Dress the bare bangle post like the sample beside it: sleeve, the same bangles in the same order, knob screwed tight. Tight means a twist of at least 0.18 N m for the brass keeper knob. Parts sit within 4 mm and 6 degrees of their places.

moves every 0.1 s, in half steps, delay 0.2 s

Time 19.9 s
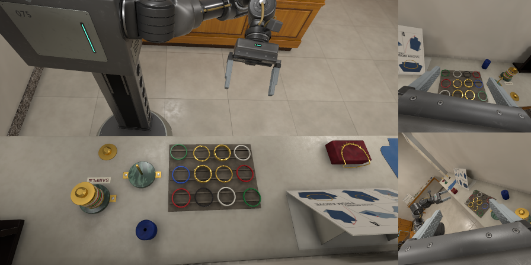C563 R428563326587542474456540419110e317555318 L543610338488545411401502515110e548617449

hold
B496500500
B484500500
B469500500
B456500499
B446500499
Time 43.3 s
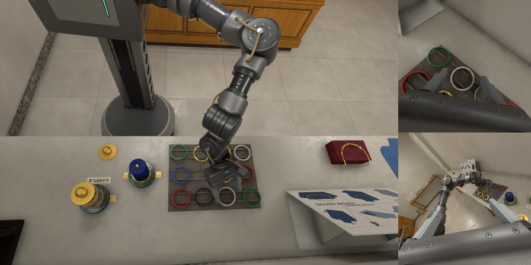C563 R430563369587542473456540419110e319555361 L541679282532578446414500450077e548594366

L503518495
L506536492
L506542495
L503532497
L500522500
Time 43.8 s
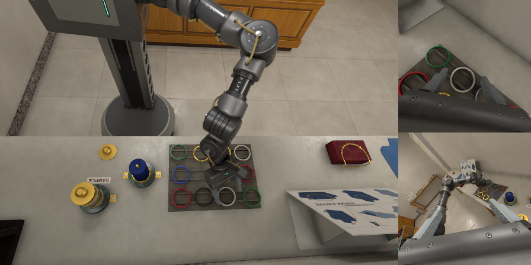C563 R430563369587542473456540419110e319555361 L541683282532578446414500450077e548596365

L498510501
L498504501
L498502501
hold
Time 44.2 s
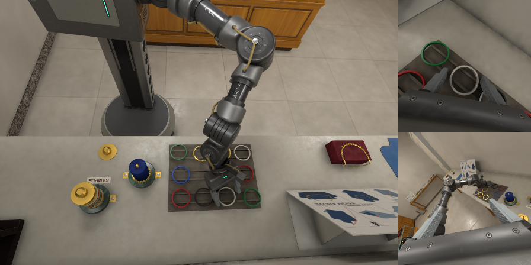C563 R430563369587542473456540419110e319555361 L542688281532578445414500450077e547599364

L500502500501500502485
hold
hold
hold
hold
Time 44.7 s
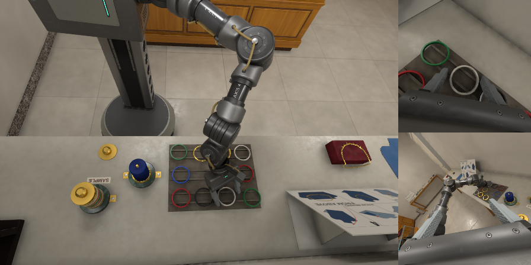C563 R430563369587542473456540419110e319555361 L542688281532578446414500450077e547599364

hold
hold
hold
L496490501
L488470502500502500500
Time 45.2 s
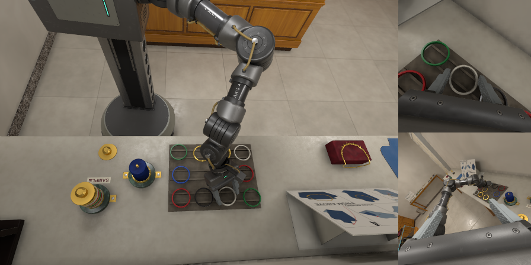C563 R430563369587542473456540419110e319555361 L542688281532578446414500450065e547599364

L474446506500506500500
L448430512500510500500
L429424517500514500500e497454500
L420424519500514500500e490448498
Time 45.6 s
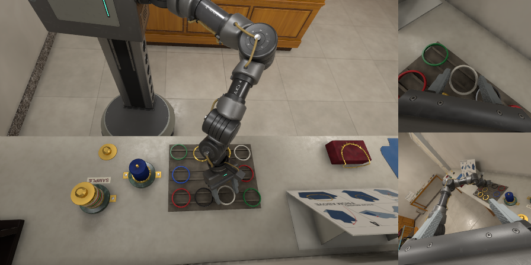C563 R430563368587542473456540419110e319555361 L539682282530578445413500452065e548596365

L417430519500516500500
L411438521500516500500
L404450525500516500500
L397464526500516500500
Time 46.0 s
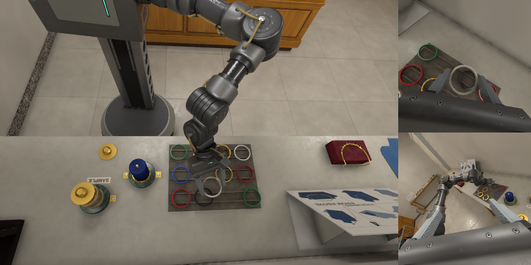C563 R430563369587542473456540419110e319555361 L523667285524578442408500461065e547587365

L394480525502516499500
L391490525502516499500e444478461
L390500526500516500500e437480459
L392504527501516502500e432486458
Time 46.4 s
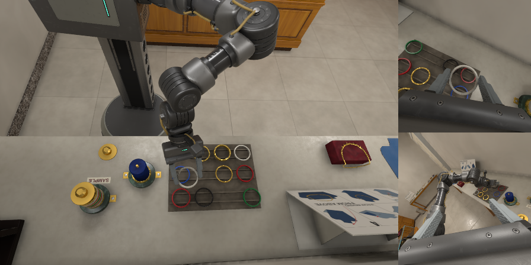C563 R430563369587542473456540419110e319555361 L503659290518577439404500472065e539581360

L394506528501516502500e427490459
L397506526500516500500
L413504523500512500500
L437502515500508500500
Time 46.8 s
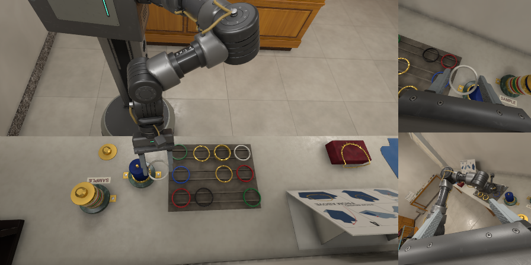C563 R430563369587542473456540419110e319555361 L480659296510578438401500483065e526578351

L465502508500506500500
L485502504
hold
L498500501
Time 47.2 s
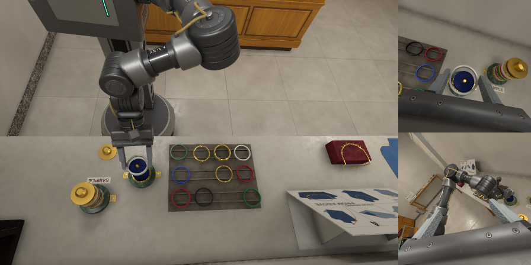C563 R429563369587542473456540419110e319555361 L466660299506578437400500490065e515577346

hold
hold
hold
hold
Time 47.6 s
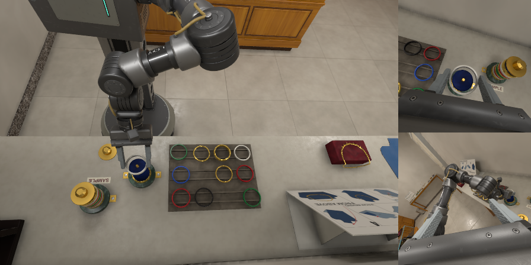C563 R430563369587542473456540419110e319555361 L465660299506578437400500491065e514577346

L500506500
L500514500
L500526500
L500536500
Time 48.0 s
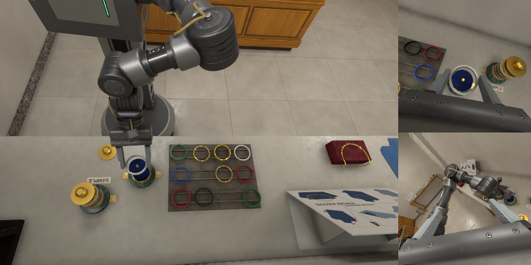C563 R430563369587542473456540419110e319555361 L465660299506578437400500491065e514577346

L500552500
L500566500
L500574500e496550493
L500570500
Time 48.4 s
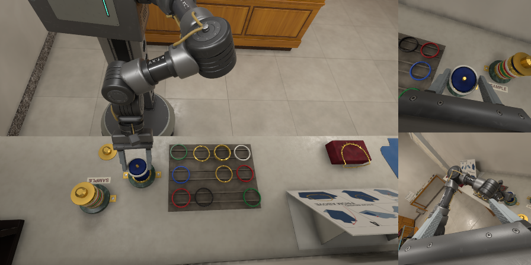C563 R430563369587542473456540419110e319555361 L465668299506578437400500491065e514583344

L500548500
L500524500500500500517
hold
hold
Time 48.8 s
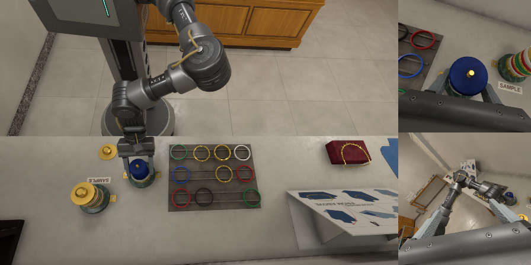C563 R430563368587542473456540419110e319555361 L465682299506578437400500491065e513593343

hold
hold
hold
hold
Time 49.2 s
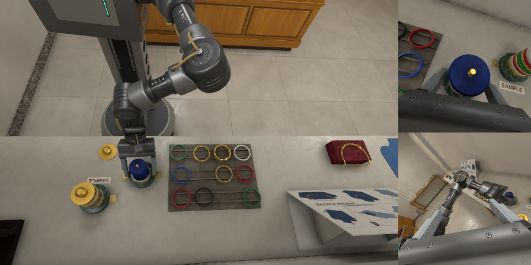C563 R430563369587542473456540419110e319555361 L465683299506578437400500491082e513594343

hold
L498490520
L499480543
L502468566
L515464571500504500500e494456502
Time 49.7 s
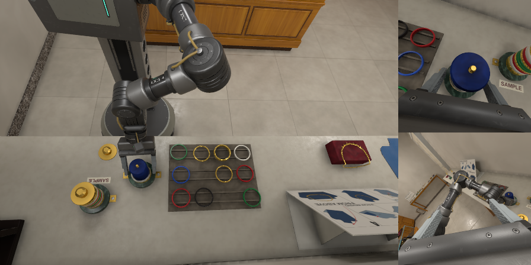C563 R430563368587542473456540419110e319555361 L465681301506578437400500491082e513593343

L546472555500514500500e563466529
L577486527502524499495
L587498493503528500500
L580500465501530502500
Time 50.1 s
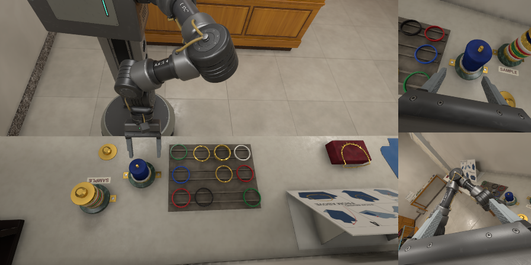C563 R429563369587542473456540419110e319555361 L470675314502578437400500497082e516587345

L564496436500530500500
L548492416500530500500
L536490405498530501500e534508534
L538494401498530501500
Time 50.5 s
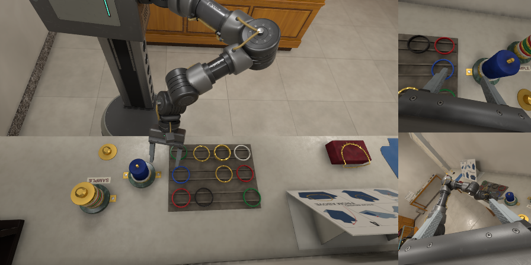C563 R431563369587542473456539419110e319555361 L486675305489579439402500518077e547594364

L544502412500528500500
L548516424500526500500
L541520446498522501500
L530522470498516501500
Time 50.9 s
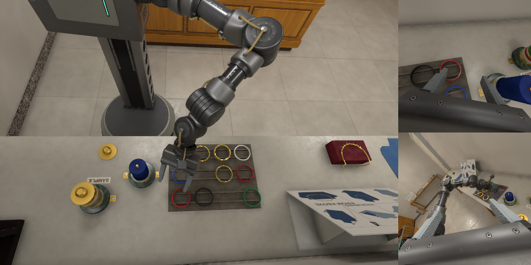C563 R430563369587542473456540419110e319555361 L495675286477579443408500538077e550595368

L517516486500508500500
L507508496
L502502499
hold
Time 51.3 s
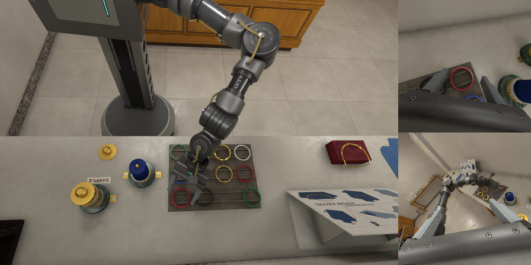C563 R430563369587542473456540419110e319554361 L500679281471579446412500547077e550598367

hold
L500518497
L498536494
L498540494
L497532497
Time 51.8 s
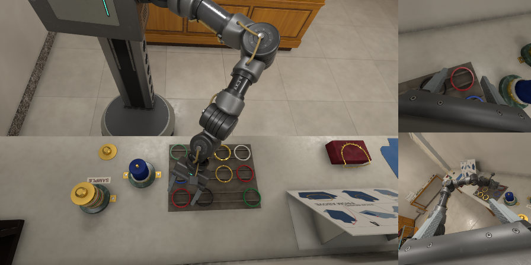C563 R430563369587542473456540419110e319555361 L500680280471579446412500547077e549599367

L500522500
L500512500
hold
L500504500
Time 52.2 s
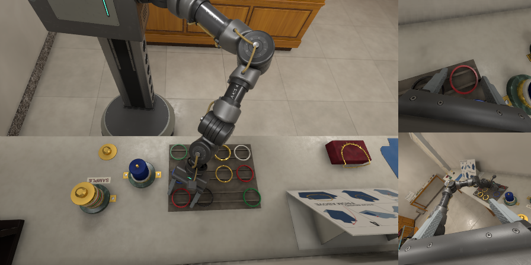C563 R430563368587542473456540419110e319555361 L500688279471579446412500547077e548603365

hold
L500504500500502500485
hold
hold
hold
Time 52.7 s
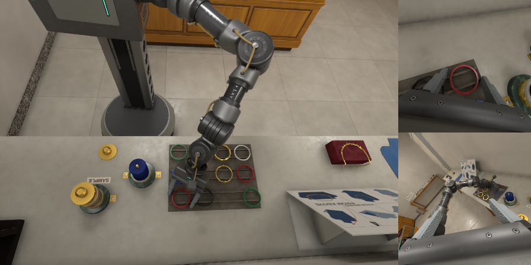C563 R430563369587542473456539419110e319555361 L500688279471578445412500547077e548603365

L500492500
L498474501
L493446504500498500500e507464505
L482422510500496500500
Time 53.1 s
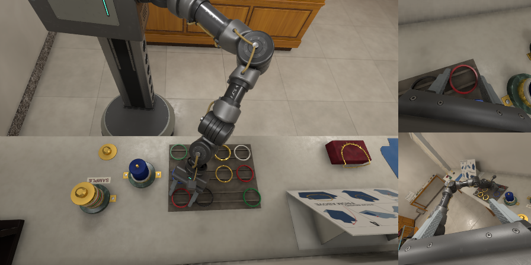C563 R430563369587542473456540419110e319555361 L500687280470579446412500548065e548603366

L473410517500494500500
L465408521500494500500
L454418525500494500500
L437436534502494499500
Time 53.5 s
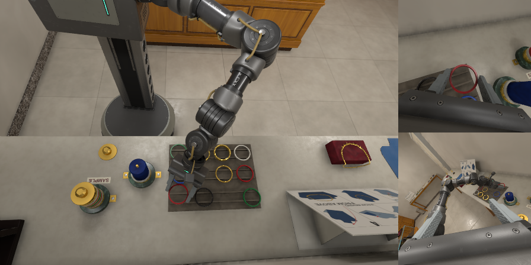C563 R430563369587542473456540419110e319554361 L497673281472578445411500545064e549595367

L425460541502494499500e478468482
L416484546500494500500e467474473
L415500547500494500500
L419504546500496500500
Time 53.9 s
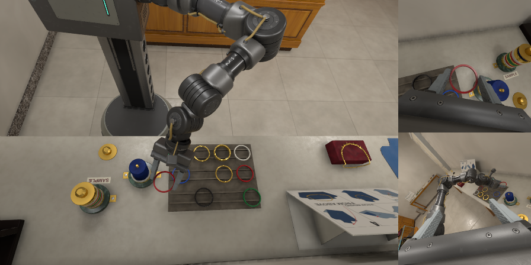C563 R430563369587542473456540419110e319554361 L485659288475579444409500541064e547587366

L433506538501496502500
L454504525
L472502516
L488502507
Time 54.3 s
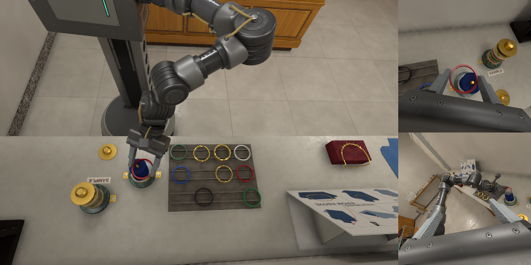C563 R430563369587542473456540419110e319555361 L468660297477578443407500538064e539585359

L495500504
hold
hold
L500500500
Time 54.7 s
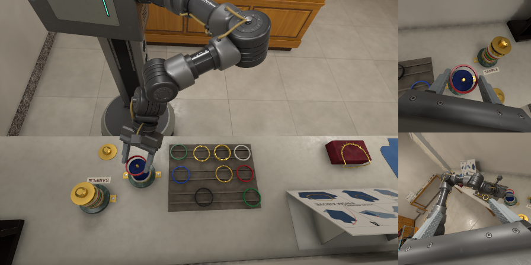C563 R430563369587542473456540419110e319555361 L464660299477579443407500537064e536584357

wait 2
L501508502
L501516504
L501526504
L501534502
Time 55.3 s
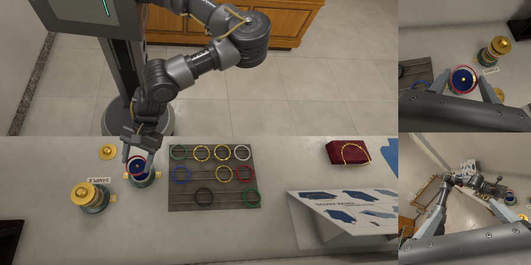C563 R430563369587542473456540419110e319555361 L464661299477579443407500537064e536585357

L502548499e496530493
L500560500e495536491
L499564498
L498560501
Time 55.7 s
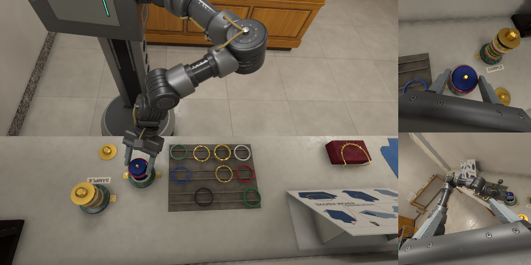C563 R430563369587542473456540419110e319555361 L464670300477579443407500537064e536589356

L500542500
L500522503500500500518
hold
hold
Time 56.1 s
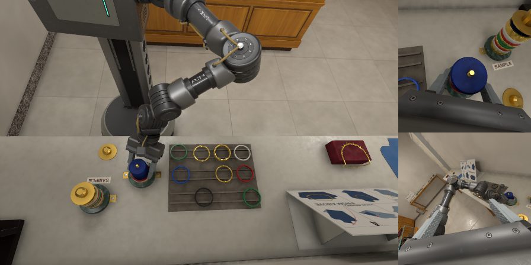C563 R430563369587542473456540419110e319555361 L464680300477579443407500537064e536598355

L499500498
hold
hold
hold
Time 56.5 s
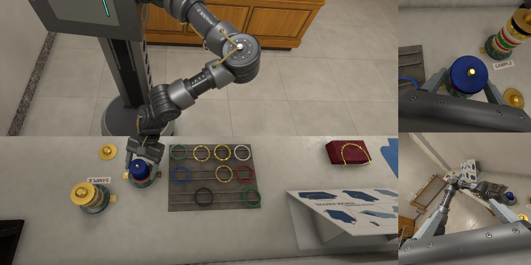C563 R430563369587542473456540419110e319555361 L464681300477579443407500537082e536598355

L508484519
L518472537500498500495
L530466548500496500500
L538470546500492500500
L548478536500480500500e521474519
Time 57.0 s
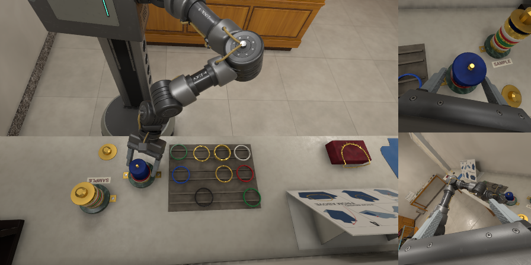C563 R430563368587542473456540419110e319555361 L466678303477579443407500537082e538596357

L553490524503468500500e503472503
L558498514504462499500
L560500510503460500500
L563500510503460500500
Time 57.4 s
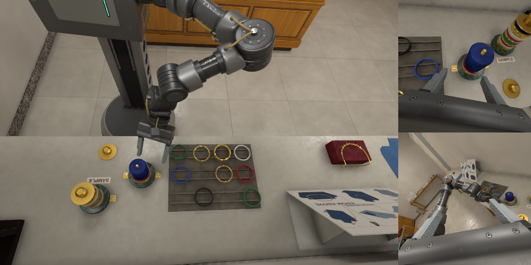C563 R430563369587542473456539419110e319555361 L475674311485579440403499524077e543592361

L564500512503460500500
L564502512503460500500
L563502510503460497500
L563502510503460497500e484478490
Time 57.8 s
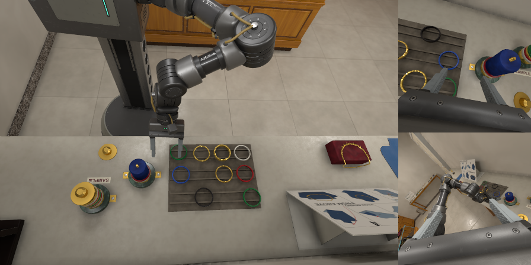C563 R430563369587542473456540419110e319555361 L488673314501580440400498495077e542588361

L561500512503460500500
L561502514503460500500
L562506516503460500500
L558512517503460500500
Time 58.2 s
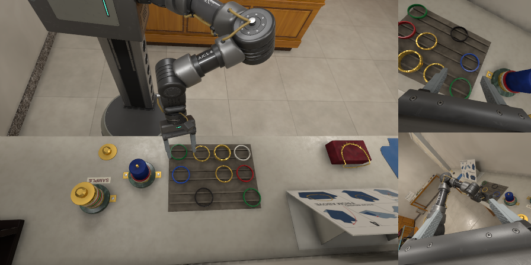C563 R430563369587542473456540419110e319555361 L501674316518581444405498467077e541585360

L554520518504462499500
L544524518503466497500e484496487
L534520516502472499500e477486485
L520512509500482500500e484488490
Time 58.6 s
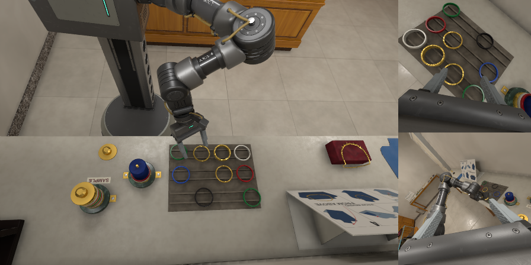C563 R430563369587542473456540419110e319555361 L514676320532582453419499442077e540585360

L508506504
L503502503
L501500502502500499500
hold
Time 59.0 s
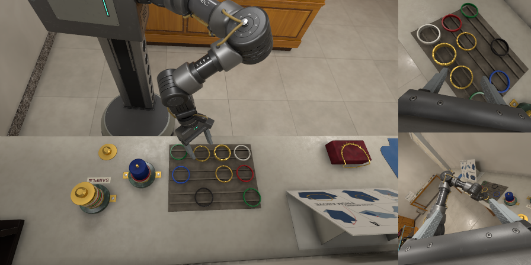C563 R430563369587542473456540419110e319555361 L518679322539583459428499431077e537583358

hold
hold
hold
L504518499
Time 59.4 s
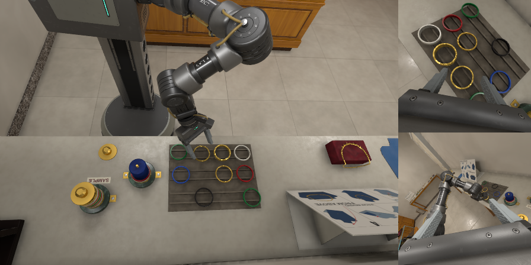C563 R430563369587542473456540419110e319555361 L519679322539583459428500431077e537583358

L509536495
L507540496
L503534497
L502522499
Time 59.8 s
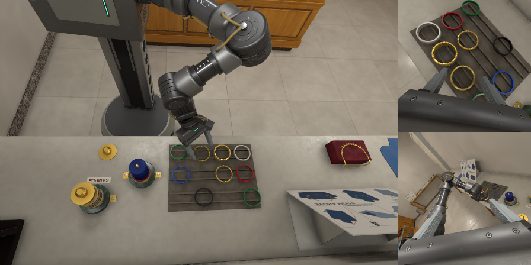C563 R430563369587542473456540419110e319555361 L519683322539583459428500431077e538586357

L500512500
L498504501
hold
L500500500
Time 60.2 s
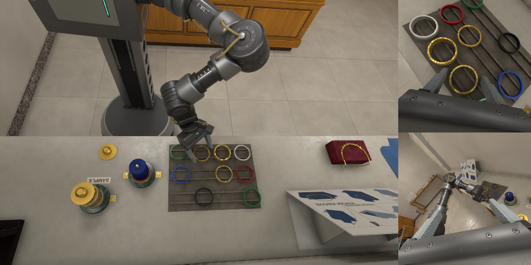C563 R430563369587542473456540419110e319555361 L520688322539583459428500431077e538590357

L500500500500500500485
hold
hold
hold
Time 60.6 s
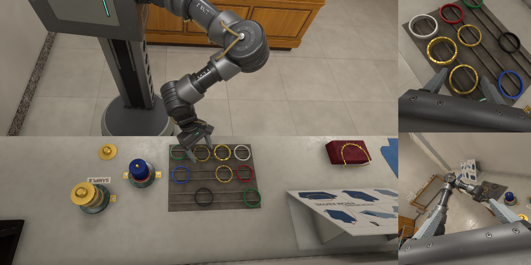C563 R430563369587542473456540419110e319555361 L520688322539583459428500431071e538590357

L500496500
L495476497500502500497
L485450494500508500497
L463428487500516500497
L442416477500526500497e483436501
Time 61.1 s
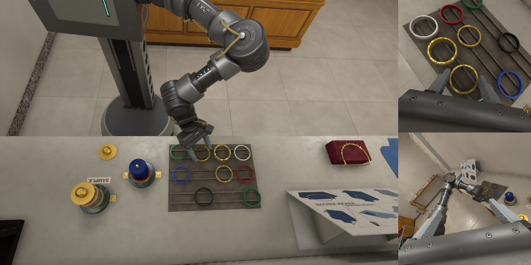C563 R430563369587542473456540419110e319555361 L520687321539583459427500431065e538589357

L427412472500532500497
L422418468500532500497
L411432465500534500497
L401452462500534500497
